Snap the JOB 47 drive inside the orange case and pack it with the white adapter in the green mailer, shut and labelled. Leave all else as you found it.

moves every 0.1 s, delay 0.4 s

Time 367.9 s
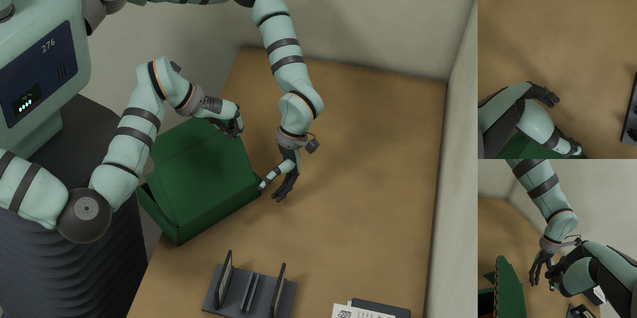C549 R491748486520597511597482486000t511538600i520540605m503541605e430725417 L513783475439554442456416467070t512502604i518420606m503419605e500708555

R507498494 L508498494 B488500499
R509499493 L509498493 B487500499
R510499492t500505498i500497499m500498499 L509498492 B487500500
R510498492t501518491i498487494m501493496e502493496 L511498492 B486500500
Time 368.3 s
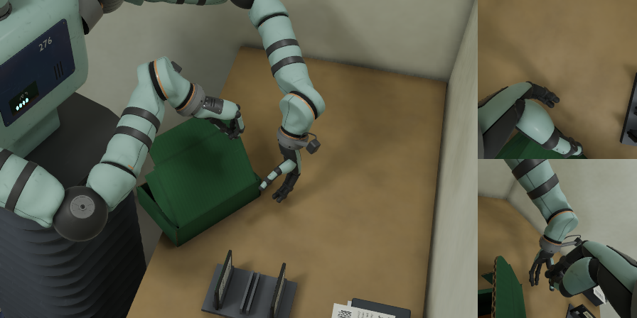C549 R491748486520597511597482486000t510537601i520541605m502542605e428725419 L513783475439554442456416467070t512502604i518420606m503419605e498709554

R511498491t504529482i496480488m502488493 L512499492 B485500500
R511498491t503522487i499484491m502491495 L511498491 B484500500
R511498492t503514492i503492496m501492496 L511498491 B484500500
R511498492t501504498i502503502m500493497 L511498492 B484500499
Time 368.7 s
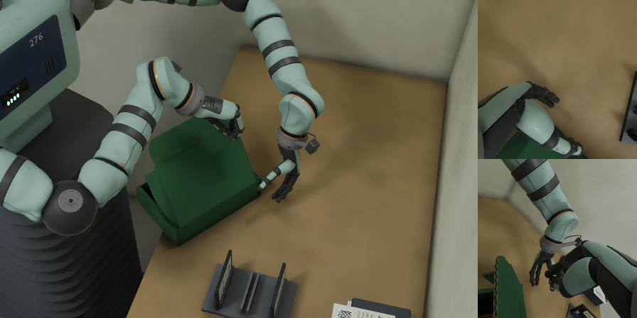C549 R491748486520597511597482486000t510537601i520540605m502543606e424724420 L513783475439554442456416467070t512502604i518420606m503419605e495710553

R512498491t501495502i503509504m502495498 L511498492 B485500499
R511498491t501492504i504510504m502496499 L511498491 B485500500
R511499492 L511499491 B486500500
R510499492 L510499493 B487500500
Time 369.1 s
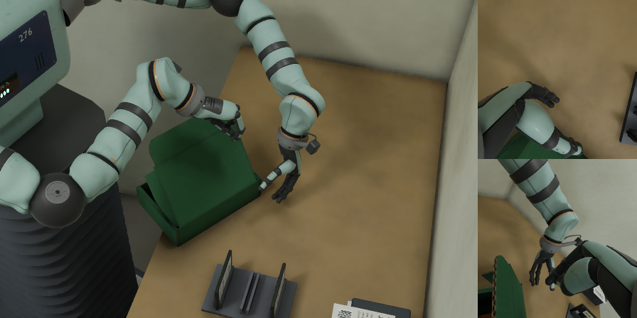C549 R491748486519598511597482486000t508544598i516530600m500546607e417721423 L513783475439554443456416468070t512502604i518420606m503419605e488711549

R508498493i500501500 L508498494 B488500500
R507498494m501498499 L507498494 B489500500
R506498495t499499501i499499500 L506498495 B491500499
R504498496i499499500 L505498496 B492500499
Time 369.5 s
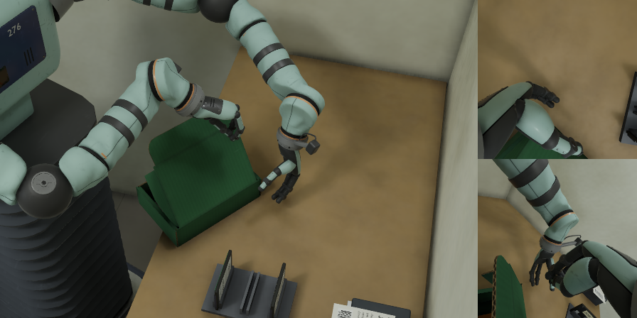C549 R491748486520597511597482486000t508537601i520540604m502543607e413719427 L513783475438554443456416468070t512502604i518420606m503419605e482712545

R503499496 L503499496 B494500500
R502499497i499499500 L502499497 B496500500
hold
hold
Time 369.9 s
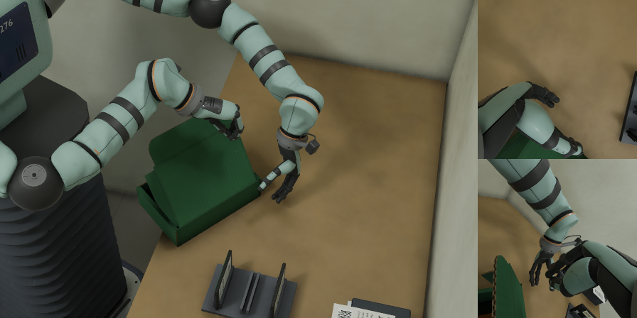C549 R491748486520597511597482486000t509537602i519541605m502543607e409718429 L513783475439554443456416468070t512502604i518420606m503419605e478713542

Ri499498499
R499498500
hold
hold
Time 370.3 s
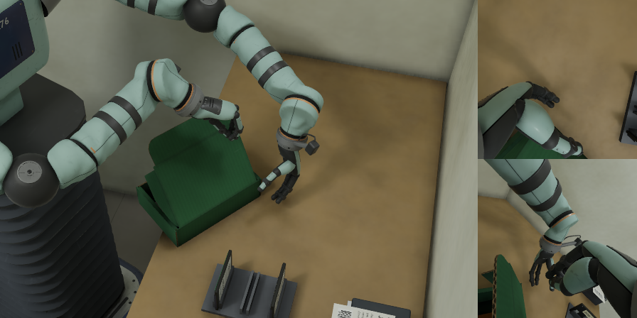C549 R491748486520597511597482486000t508536602i518540605m502543607e409718430 L513783475439554443456416468070t512502604i518420606m503419605e477713541

hold
hold
hold
R492492500500496500500t500499500i499500500m500499499
